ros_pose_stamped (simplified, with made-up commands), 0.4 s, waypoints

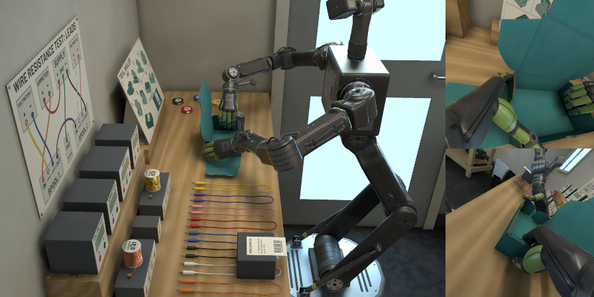R 455 -214 33, 0 10 -99, 6 99 10, 8, tips 15 34 124, 21 57 125, 4 56 125, -13 57 121, -28 69 109. L 482 -26 42, -8 -82 -56, -98 -5 21, 96, tips 28 37 107, 22 -129 109, 4 -128 111, -12 -121 112, -28 -118 91. Base. Camera 449 1630 1051, 2 -85 -53, -100 -3 0
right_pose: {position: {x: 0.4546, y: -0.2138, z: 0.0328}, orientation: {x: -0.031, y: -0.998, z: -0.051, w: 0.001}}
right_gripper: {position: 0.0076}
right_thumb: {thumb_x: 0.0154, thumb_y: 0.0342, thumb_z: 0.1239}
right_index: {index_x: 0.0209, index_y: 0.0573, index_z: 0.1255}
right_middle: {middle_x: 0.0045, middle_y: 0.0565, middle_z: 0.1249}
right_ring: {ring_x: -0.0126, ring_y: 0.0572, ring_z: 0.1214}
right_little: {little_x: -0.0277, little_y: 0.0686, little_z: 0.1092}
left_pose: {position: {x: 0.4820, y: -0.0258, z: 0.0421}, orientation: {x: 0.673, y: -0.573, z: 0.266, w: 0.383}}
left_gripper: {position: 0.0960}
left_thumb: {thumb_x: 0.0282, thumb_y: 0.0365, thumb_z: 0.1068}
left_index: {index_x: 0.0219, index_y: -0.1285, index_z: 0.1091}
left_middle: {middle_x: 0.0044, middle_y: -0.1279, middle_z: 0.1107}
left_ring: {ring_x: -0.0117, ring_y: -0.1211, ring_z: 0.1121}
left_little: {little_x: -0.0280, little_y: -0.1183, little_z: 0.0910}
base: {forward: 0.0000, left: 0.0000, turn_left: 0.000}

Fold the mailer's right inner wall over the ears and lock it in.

right_pose: {position: {x: 0.4555, y: -0.2143, z: 0.0336}, orientation: {x: -0.031, y: -0.998, z: -0.051, w: 0.001}}
right_gripper: {position: 0.0000}
right_thumb: {thumb_x: 0.0184, thumb_y: 0.0626, thumb_z: 0.1117}
right_index: {index_x: 0.0200, index_y: 0.0406, index_z: 0.1189}
right_middle: {middle_x: 0.0047, middle_y: 0.0449, middle_z: 0.1198}
right_ring: {ring_x: -0.0116, ring_y: 0.0531, ring_z: 0.1204}
right_little: {little_x: -0.0278, little_y: 0.0666, little_z: 0.1092}
left_pose: {position: {x: 0.4821, y: -0.0242, z: 0.0288}, orientation: {x: 0.672, y: -0.577, z: 0.271, w: 0.378}}
left_thumb: {thumb_x: 0.0152, thumb_y: 0.0331, thumb_z: 0.1094}
left_index: {index_x: 0.0213, index_y: -0.1256, index_z: 0.1112}
left_middle: {middle_x: 0.0041, middle_y: -0.1265, middle_z: 0.1119}
left_ring: {ring_x: -0.0124, ring_y: -0.1212, ring_z: 0.1121}
left_little: {little_x: -0.0289, little_y: -0.1181, little_z: 0.0913}
base: {forward: 0.0000, left: 0.0001, turn_left: 0.000}
